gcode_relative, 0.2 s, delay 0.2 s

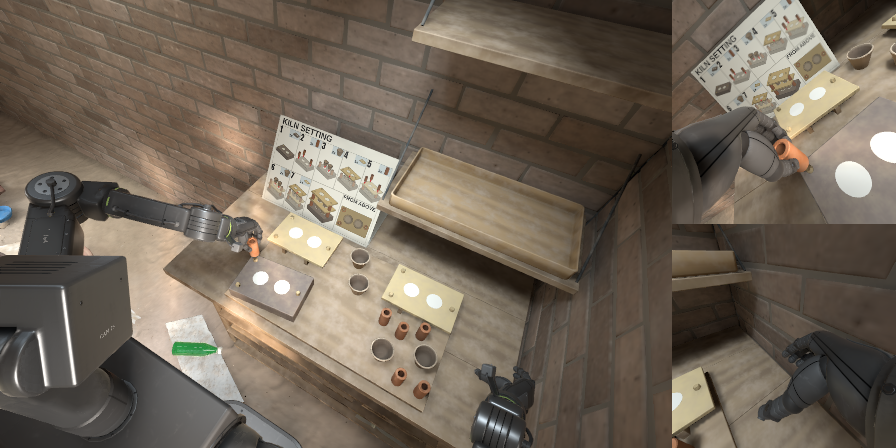R 469 -498 167, 56 32 -76, 50 -86 0, 70, tips 13 -2 104, 18 81 106, 3 81 105, -10 81 102, -23 79 90. L 486 163 134, 2 -10 -100, -100 0 -2, 20, tips 13 -24 104, 18 -56 105, 3 -57 106, -10 -51 102, -23 -53 92. Base. Camera 98 -270 897, 58 28 -77, 49 -87 5

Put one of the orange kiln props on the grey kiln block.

T1 G91 G1 X0.0 Y0.0 Z0.0 A0.0 B0.0 C0.0 S69.8
T2 G91 G1 X-0.2 Y0.0 Z-0.9 A0.0 B0.0 C0.0 S5.3
T2 M100 (thumb) -0.9 0.1 0.3
